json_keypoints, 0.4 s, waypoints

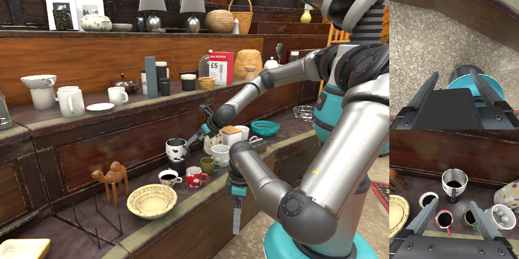R 503 -254 208, 64 -33 -70, -45 -89 1, 80. L 277 93 110, 0 0 -100, 0 -100 0, 80. Camera 251 692 631, 24 -90 -35, -97 -25 -1
{"right": {"points": [426.1, -214.0, 292.2, 525.1, -209.1, 208.1, 479.9, -298.0, 208.9]}, "left": {"points": [277.0, 92.6, 229.8, 276.9, 42.7, 109.8, 276.9, 142.7, 109.8]}}

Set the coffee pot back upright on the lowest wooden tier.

{"right": {"points": [421.7, -211.8, 312.3, 520.7, -206.7, 228.3, 475.3, -295.6, 228.7]}, "left": {"points": [277.0, 92.6, 229.9, 277.0, 42.6, 109.8, 276.9, 142.6, 109.9]}}
